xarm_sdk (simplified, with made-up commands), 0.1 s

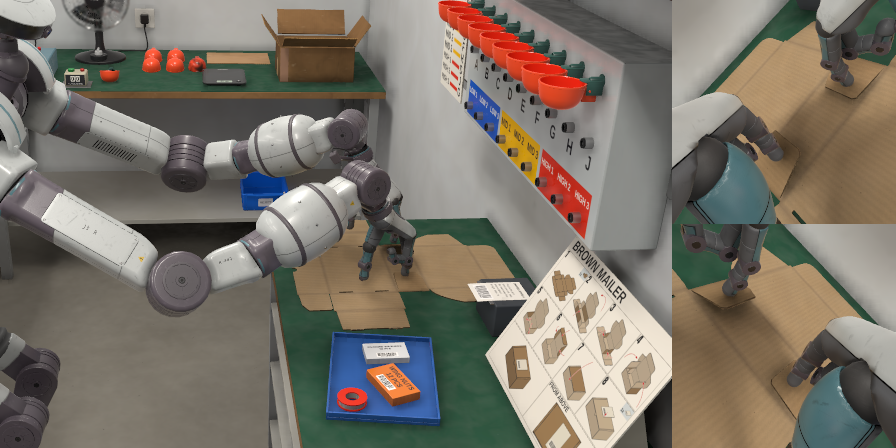R 933 -83 38, -13 -5 -99, 91 38 -14, 62, tips 22 2 153, 22 114 155, 9 55 93. L 934 100 58, -15 6 -99, -92 37 16, 62, tips 22 -3 154, 25 -115 155, 9 -54 93. Base. Camera 543 -1820 952, 14 90 -41, 99 -14 4
right.set_servo_cartesian([933.4, -83.3, 38.5, -172.1, -0.3, 112.6])
right.set_gripper_position(440)
right.move_thumb(21.7, 2.5, 153.4)
right.move_index(21.6, 114.3, 154.5)
right.move_middle(8.7, 54.6, 92.8)
left.set_servo_cartesian([934.0, 100.5, 57.7, 170.6, -0.1, -111.8])
left.set_gripper_position(439)
left.move_thumb(21.9, -2.9, 153.5)
left.move_index(24.7, -115.2, 155.1)
left.move_middle(8.5, -54.4, 92.6)
base.move(0.0, 0.0, 0.0)

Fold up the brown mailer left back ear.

right.set_servo_cartesian([933.7, -83.5, 31.0, -170.7, -0.2, 112.7])
right.set_gripper_position(462)
right.move_thumb(21.7, 2.4, 153.4)
right.move_index(21.7, 119.3, 153.6)
right.move_middle(8.7, 54.6, 93.1)
left.set_servo_cartesian([935.3, 89.9, 39.7, 170.6, -0.2, -111.9])
left.set_gripper_position(435)
left.move_thumb(21.8, -3.3, 153.3)
left.move_index(22.7, -113.2, 155.1)
left.move_middle(8.5, -54.4, 92.5)
